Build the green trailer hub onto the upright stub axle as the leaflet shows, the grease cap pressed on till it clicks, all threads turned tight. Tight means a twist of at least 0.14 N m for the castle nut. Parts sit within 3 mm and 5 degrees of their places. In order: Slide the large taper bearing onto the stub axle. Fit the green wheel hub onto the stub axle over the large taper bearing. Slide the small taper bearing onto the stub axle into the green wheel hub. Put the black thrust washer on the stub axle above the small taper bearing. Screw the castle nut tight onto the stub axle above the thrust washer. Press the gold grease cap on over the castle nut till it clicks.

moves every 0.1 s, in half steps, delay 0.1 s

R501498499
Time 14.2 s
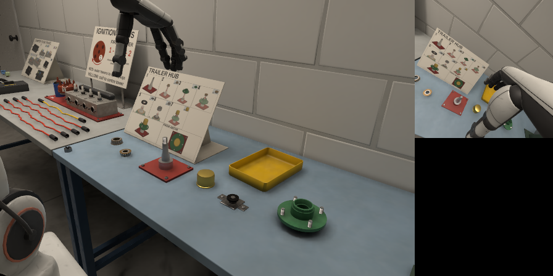C522 R462536454500600500571500571136t521485675i530648677m506649678r482650673l460647646e423486327

hold
Ri501500500m501500500r500485502l500497502
R500500497i503500500m502500500r501441491l502469509
Rm503500500r502416458l509424494
Ri503501500r503429424l511414454
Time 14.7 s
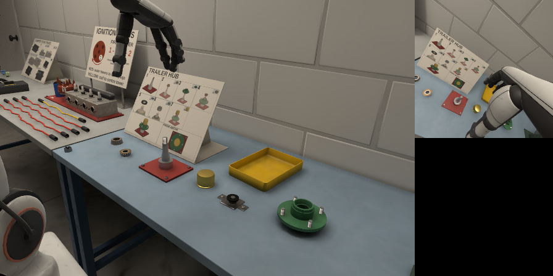C522 R462536454500600500571500571136t521485675i532648677m507649678r483608670l461627654e423486327

Rr501467434l507445436
Rr501494465l501486451
Rl500502478
Ri500499500r501501497l501501492
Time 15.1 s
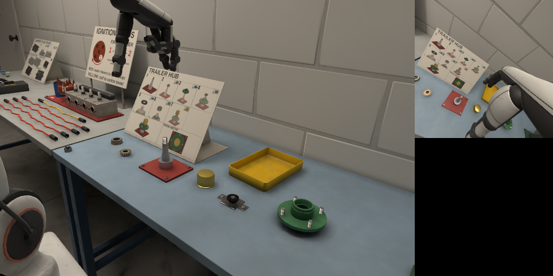C522 R462536454500600500571500571136t521484675i534648677m509649678r485556596l469555591e423486327

R497502503t500506502i500494501m500494500l501500495
R493510510t500511502i500489501m500488500
R484522527t500511501i500493499m500488500
R474536542t500511500i500496498m500488500
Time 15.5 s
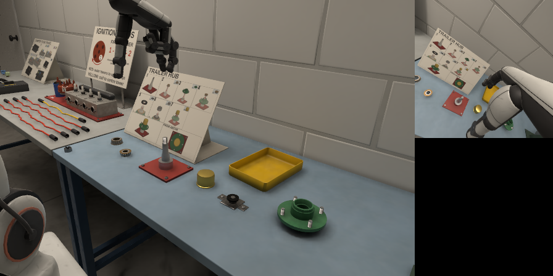C522 R461538456500600500571500571125t522492677i534637680m509640678r486557594l469555585e424486327

R467546552500498500500t500509499i500494498m500488500
R463552556t500511500i500489500m500488500
R462554561t500512500i500488500m500488500
R459556564t500512500i500487500m500488500
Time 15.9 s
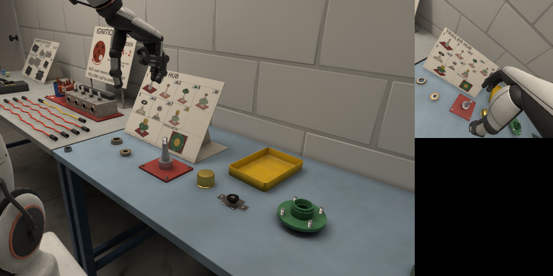C522 R453548468500600499570501571100t522505677i533627678m509625678r486557594l469555585e425485337

R462552561503498500500t500510500i500488500m500488500
R462552561t500510500i500488500m500488500
R462552561503498500500t500510500i500488500m500489500
R459554561t500510500i500495500m500495500
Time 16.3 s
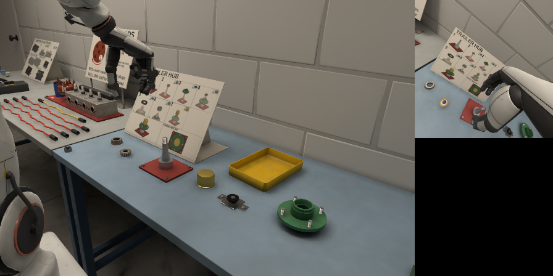C522 R444560482500600499570500572071t522519677i533611678m509610678r486557594l469555585e426486351

R460554562501498501500t500508500i500495500m500496500
R462552561t500506499i500496499m500495499r500500499l501500499
R463552559t500499500i500498500m500499500r500500501l501500500
R462554561503498500500t500503500i500498500m500498500r500499500
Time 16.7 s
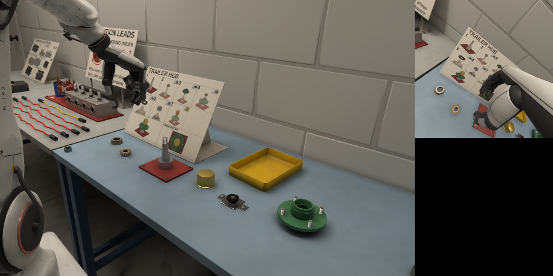C522 R435572496500600499569501573054t522529676i533604678m509603677r486557593l470555584e424490366

R463554559t500500501i500501500m500502500r500500501
R462554561t500501500
R463554559504498501500i500501500
R462556558
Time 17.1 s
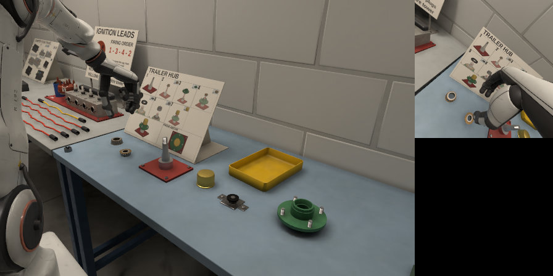C522 R427585510500600499568501573055t522529677i533605678m509605678r486557594l470555585e420496381

R464558555
R467558552
R473554544503498500500
R479550532
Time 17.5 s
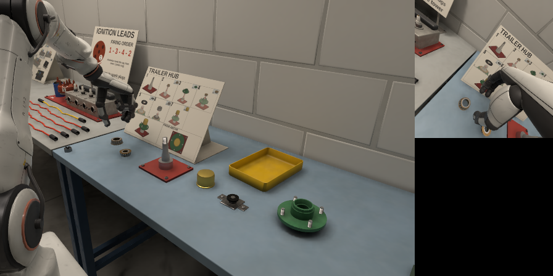C522 R418598523500600499567501574055t522528677i533605678m509605677r486557594l470555585e416506395

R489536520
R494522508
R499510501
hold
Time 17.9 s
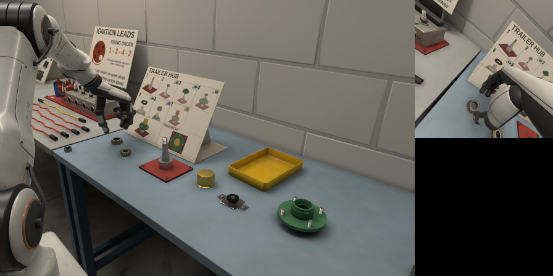C522 R416606527500600500567500574055t522528677i533605678m509605677r486557594l470555585e414512401

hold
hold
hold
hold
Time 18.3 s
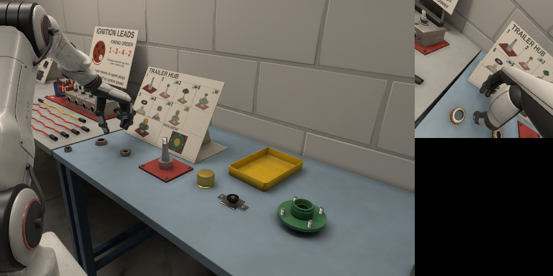C522 R416606527500600500567500574055t522528677i533605678m509605677r486557594l470555585e414512401

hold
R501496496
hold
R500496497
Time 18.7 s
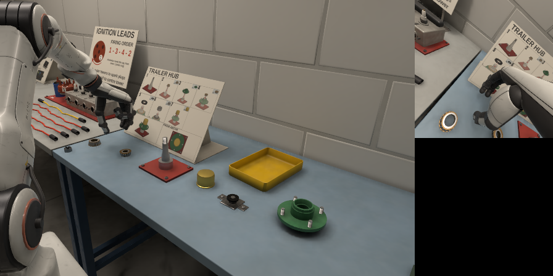C522 R416606527500600500567500574055t522528677i533605678m509605677r486557594l470555585e414512401

hold
hold
R489496494
R472496491
R448494487500502500500
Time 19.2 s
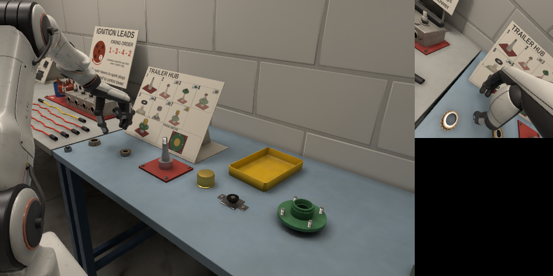C522 R414606526500600500567500574055t522528677i533605678m509605677r486557594l470555585e414512401

R431492484
R431494484
R438500486500502500500
R460506489
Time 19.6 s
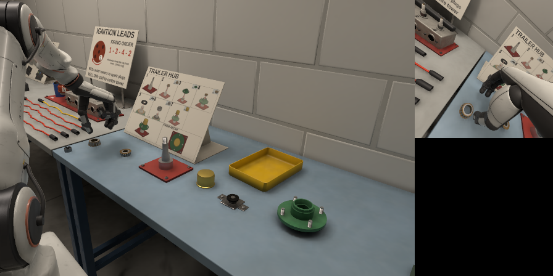C522 R400605523500600500568500573055t522528677i533605678m509605677r486557594l470555585e409512400

R479508493
R493506496499500501500
hold
hold
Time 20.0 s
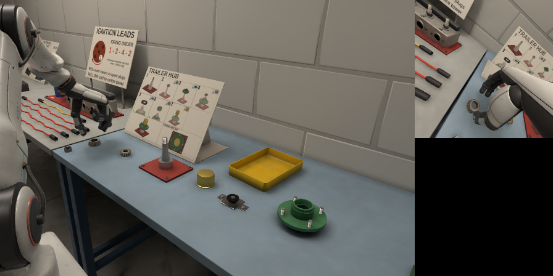C522 R396607522500600500568500573055t522528677i533605678m509605677r486557594l470555585e406513400

hold
R501508499
R501522499
R501536499
R501540499
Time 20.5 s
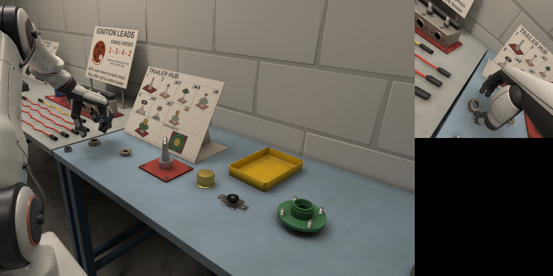C522 R396609522500600499568500573055t522528677i533605678m509605677r486557594l470555585e406514401

R500532497
R500520497
R500512497
R501508499
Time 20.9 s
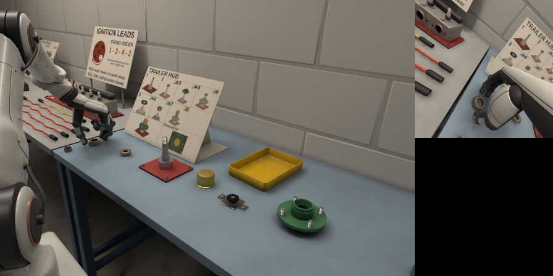C522 R396617523500600500568500573055t522528677i533605678m509605677r486557594l470555585e406516403

hold
hold
R500498497
hold
Rt500503500i500498500m500498500
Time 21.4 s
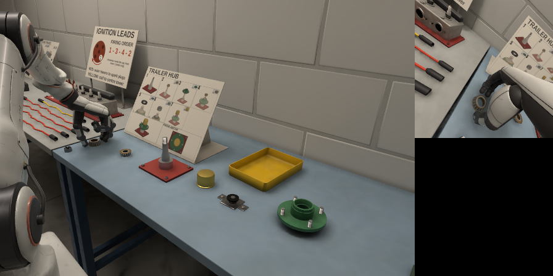C522 R396618523500600500568500573055t522528677i533605678m509605677r486557594l470555585e405516403

Rt500505500i500496500m500496500
Ri500496500
Rt500504500i500496500m500496500
Rt500504500i500496500m500496500
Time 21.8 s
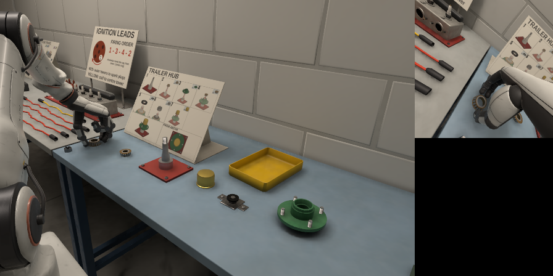C522 R396618522500600500568500573048t522533677i533601678m509602677r486557594l470555585e405516403

Ri500496500m500496500
Rt500504500i500496500m500496500
Rt499504500i500496500m500496500
Rt499504500i500496500m500496500
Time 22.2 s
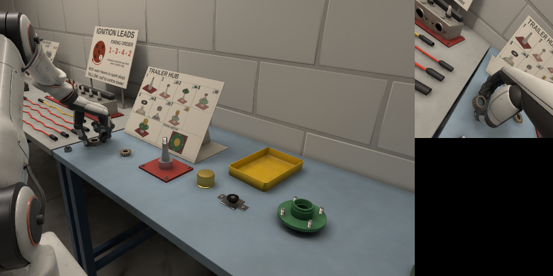C522 R396618522500600500568500573039t522536677i533597678m508597677r486557594l470555585e405516403

Rt500499500i500501500m500496500
Rm500496501
Rm501500501
Rt500511498i500495499m500498499r500500498l500500499
